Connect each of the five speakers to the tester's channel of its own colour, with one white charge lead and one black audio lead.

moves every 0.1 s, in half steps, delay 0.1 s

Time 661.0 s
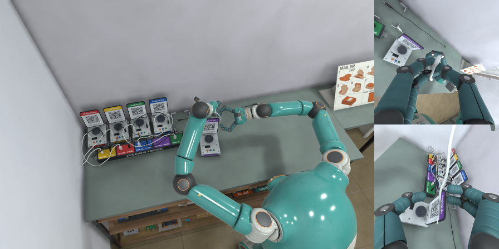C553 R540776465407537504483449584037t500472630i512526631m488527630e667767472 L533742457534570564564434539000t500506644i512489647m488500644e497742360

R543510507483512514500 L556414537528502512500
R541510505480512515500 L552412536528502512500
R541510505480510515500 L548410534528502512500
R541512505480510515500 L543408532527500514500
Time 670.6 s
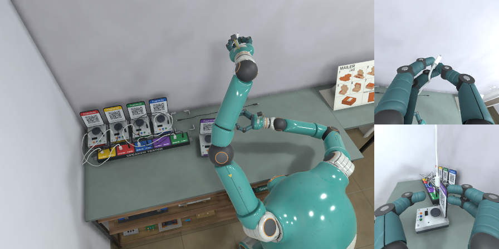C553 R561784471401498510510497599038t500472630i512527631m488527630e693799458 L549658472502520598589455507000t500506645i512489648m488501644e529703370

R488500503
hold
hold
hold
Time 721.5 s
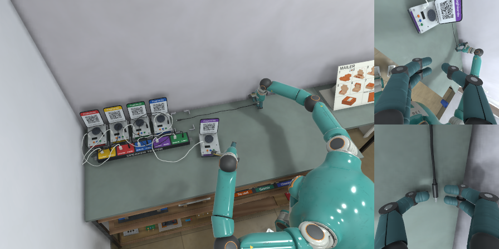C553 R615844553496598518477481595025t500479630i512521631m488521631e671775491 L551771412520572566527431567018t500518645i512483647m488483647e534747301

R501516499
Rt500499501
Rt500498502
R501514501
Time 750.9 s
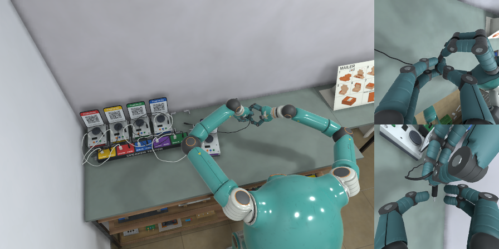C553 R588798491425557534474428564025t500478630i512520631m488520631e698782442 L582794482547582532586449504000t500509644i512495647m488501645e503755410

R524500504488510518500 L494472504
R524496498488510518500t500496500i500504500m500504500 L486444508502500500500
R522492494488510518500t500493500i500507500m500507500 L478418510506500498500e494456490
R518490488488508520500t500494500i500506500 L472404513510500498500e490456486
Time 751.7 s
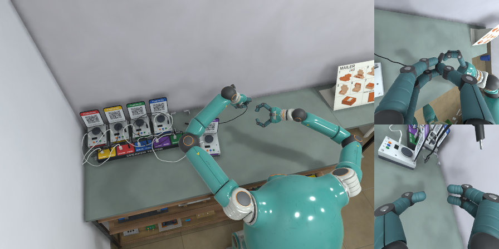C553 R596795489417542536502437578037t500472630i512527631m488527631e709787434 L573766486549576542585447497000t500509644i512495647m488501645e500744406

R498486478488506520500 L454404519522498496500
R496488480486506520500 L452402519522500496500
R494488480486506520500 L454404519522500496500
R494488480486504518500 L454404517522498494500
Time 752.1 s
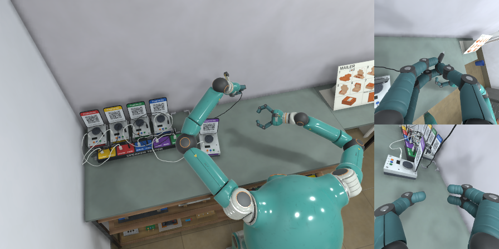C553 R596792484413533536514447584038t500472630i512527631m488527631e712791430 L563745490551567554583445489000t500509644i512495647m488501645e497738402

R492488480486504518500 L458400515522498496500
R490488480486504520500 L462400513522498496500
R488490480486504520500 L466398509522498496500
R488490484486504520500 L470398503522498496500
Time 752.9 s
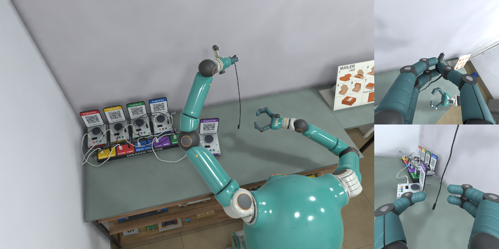C553 R591787476408516535531473591038t500472630i512527631m488527631e709803425 L549699494552542574581448473000t500509644i512495647m488501645e501725399

R480490488486502518500 L516396474522496496500
R478492490484500518500 L525398470522496496500
R476494494484500518500 L531402467522496498500
R476496496486500518500 L537408465520496498500
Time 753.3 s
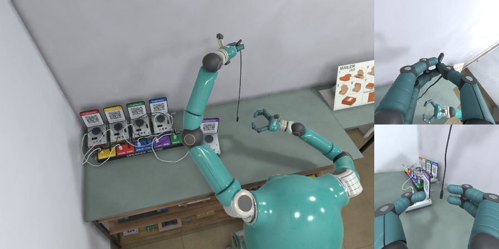C553 R587785473407507535534489593038t500472630i512527631m488527631e703811423 L552676489550528582581452467000t500509644i512495647m488501645e505717397

R476496500492500514500 L533426471
R478498504496500506500 L524448478504498500500
R486500504498500502500 L514472490
L504492498
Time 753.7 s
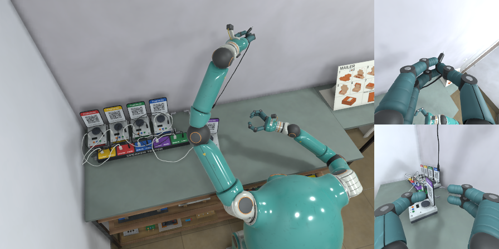C553 R582784473406500534534500594038t500472630i512527631m488527631e696816422 L559658482549520585581454464000t500509644i512495647m488501645e511708395

hold
hold
hold
hold
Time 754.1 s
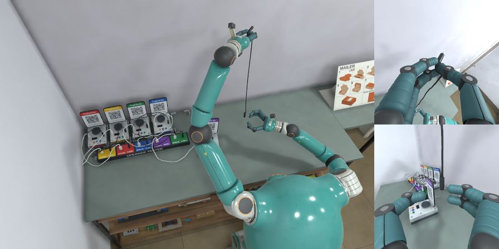C553 R581784473406500535535500594038t500472630i512527631m488527631e696816422 L559658482549520585581454464000t500509644i512495647m488501645e511708395

hold
hold
hold
hold
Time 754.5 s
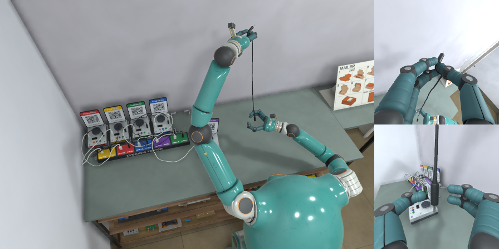C553 R581784473406500535535500594038t500472630i512527631m488527631e696816422 L559658482549520585581454464000t500509644i512495647m488501645e511708395

hold
hold
hold
hold
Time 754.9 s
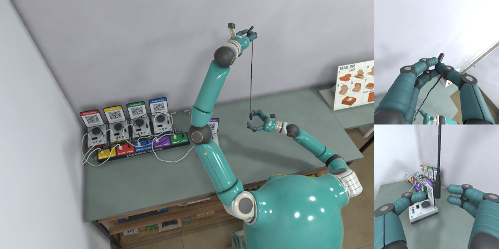C553 R581784473406500535535500594038t500472630i512527631m488527631e696816422 L559658482549520585581454464000t500509644i512495647m488501645e511708395

hold
hold
hold
hold
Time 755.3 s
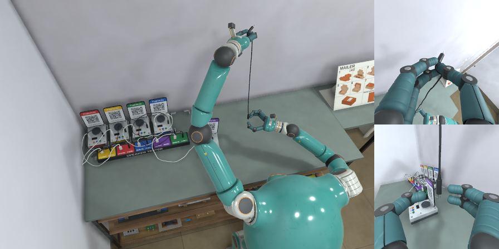C553 R581784473406500535535500594038t500472630i512527631m488527631e696816422 L559658482549520585581454464000t500509644i512495647m488501645e511708395

hold
hold
hold
hold
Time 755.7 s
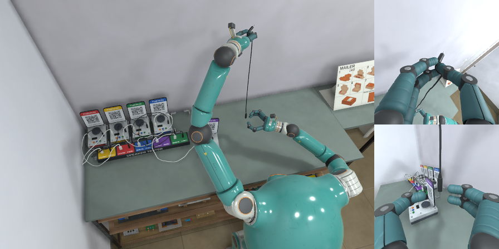C553 R581784473406500535535500594038t500472630i512527631m488527631e696816422 L559658482549520585581454464000t500509644i512495647m488501645e511708395

hold
hold
hold
hold
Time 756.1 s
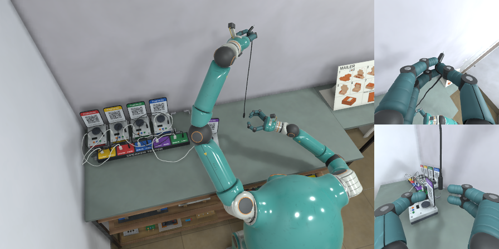C553 R581784473406500535535500594038t500472630i512527631m488527631e696816422 L559658482549520585581454464000t500509644i512495647m488501645e511708395

hold
hold
hold
hold
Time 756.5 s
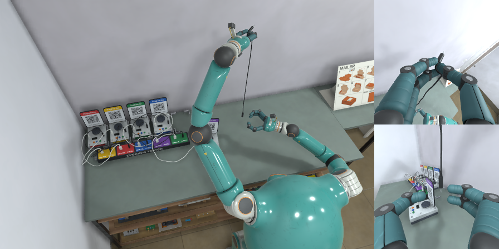C553 R581784473406500535535500594038t500472630i512527631m488527631e696816422 L559658482549520585581454464000t500509644i512495647m488501645e511708395

hold
hold
hold
hold
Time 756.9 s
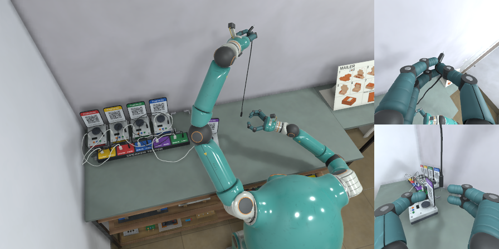C553 R581784473406500535535500594038t500472630i512527631m488527631e696816422 L559658482549520585581454464000t500509644i512495647m488501645e511708395

hold
hold
hold
hold
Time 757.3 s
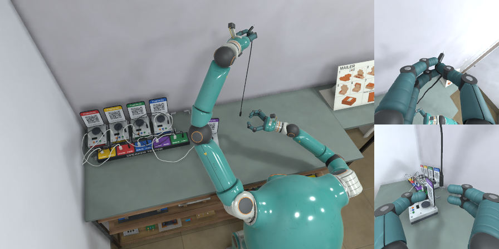C553 R581784473406500535535500594038t500472630i512527631m488527631e696816422 L559658482549520585581454464000t500509644i512495647m488501645e511708395

hold
hold
hold
hold
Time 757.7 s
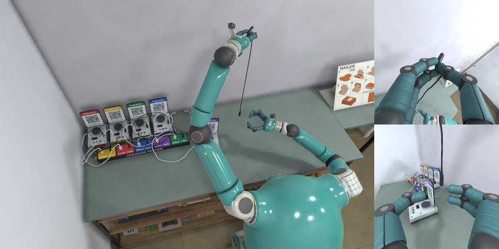C553 R581784473406500535535500594038t500472630i512527631m488527631e696816422 L559658482549520585581454464000t500509644i512495647m488501645e511708395

hold
hold
hold
hold
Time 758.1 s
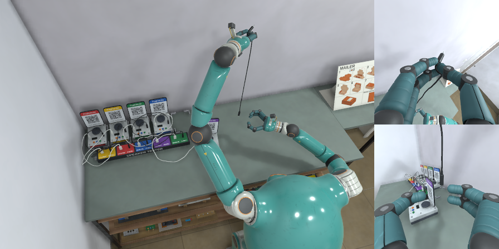C553 R581784473406500535535500594038t500472630i512527631m488527631e696816422 L559658482549520585581454464000t500509644i512495647m488501645e511708395

hold
hold
hold
hold
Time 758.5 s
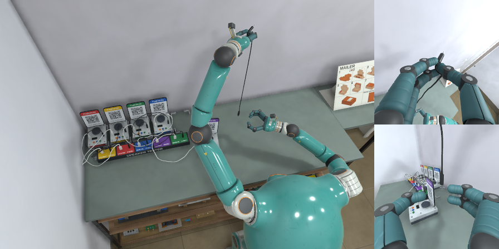C553 R581784473406500535535500594038t500472630i512527631m488527631e696816422 L559658482549520585581454464000t500509644i512495647m488501645e511708395

hold
hold
hold
R474498524498500502500
R451496545
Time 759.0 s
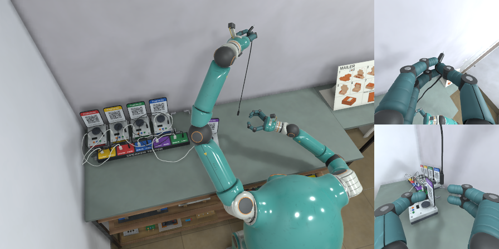C553 R581784473406500535535500594038t500472630i512527631m488527631e696816422 L559658482549520585581454464000t500509644i512495647m488501645e511708395

R461496533
hold
R500500500500500502500
hold
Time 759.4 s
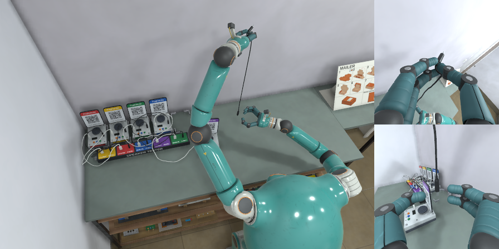C553 R574784480406500534534501594038t500472630i512527631m488527631e689815427 L559658482549520585581454464000t500509644i512495647m488501645e511708395

hold
R500500500
hold
hold
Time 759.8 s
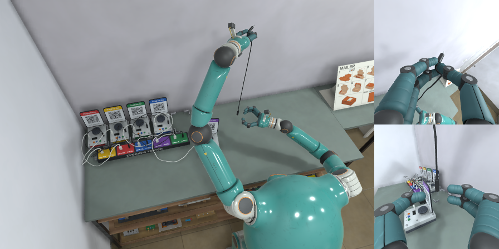C553 R574783480406499534534501594038t500472630i512527631m488527631e689815427 L559658482549520585581454464000t500509644i512495647m488501645e511708395

hold
R490502506500500498500t500506500i500495500m500495500
R478502512
R472500513i500495500m500495500
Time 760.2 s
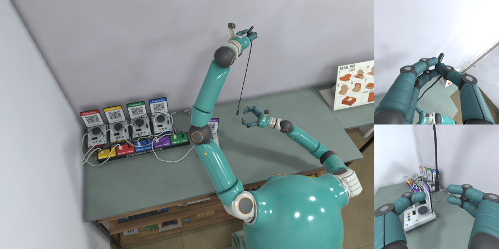C553 R574784480406499534534501594037t500473630i512526631m488527631e689815428 L559658482549520585581454464000t500509644i512495647m488501645e511708395

R470500511t500501499i500500499m500499499
R472500509t500502499i500499499m500498499
R478500508t500497500i500499500m500499500
R488500504t500499500i500497500m500498500
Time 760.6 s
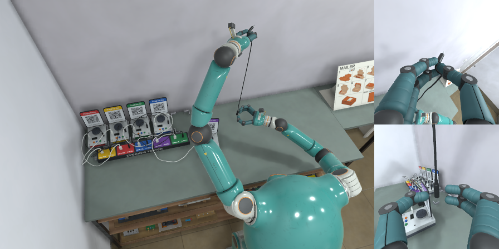C553 R567784483406500534534501594028t500478629i512523630m488522630e683814430 L559658482549520585581454464000t500509644i512495647m488501645e511708395

Rt500501500i500498500
hold
Rt500502500
hold
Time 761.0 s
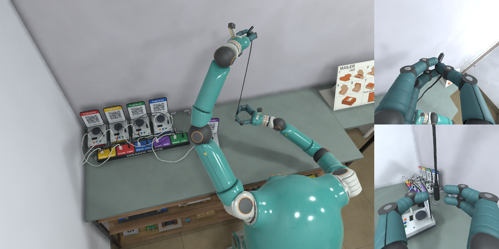C553 R566784483406500534534501594025t500478629i512520630m488521630e681814431 L559658482549520585581454464000t500509644i512495647m488501645e511708395

hold
R498500502
R498500502500500502500t500503500i500496500m500496500
Rt500504500i500495500m500495500
Rt500504500
Rt500504500i500495500m500495500
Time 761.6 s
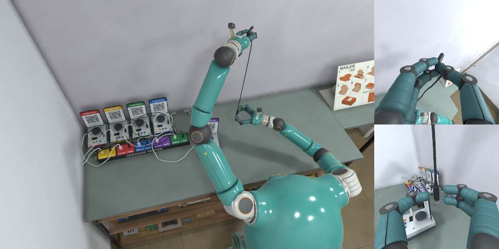C553 R566784484406499534534501594019t500481629i512517630m488517630e681814431 L559658482549520585581454464000t500509644i512495647m488501645e511708395

Rt500503500i500495500m500495500
Rt500503500m500495500
Rt500503500i500495500m500495500
Rt500504500i500495500m500495500
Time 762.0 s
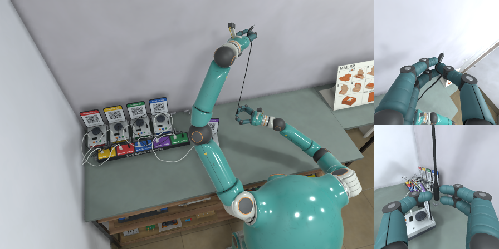C553 R566784483406499534534501594011t500484629i512513630m488513631e681814431 L559658482549520585581454464000t500509644i512495647m488501645e511708395

Rt500504500i500495500m500495500
Rt500500499i500500499m500499500
Rt500501498i500499499m500499499
Rt500504496i500498497m500497497
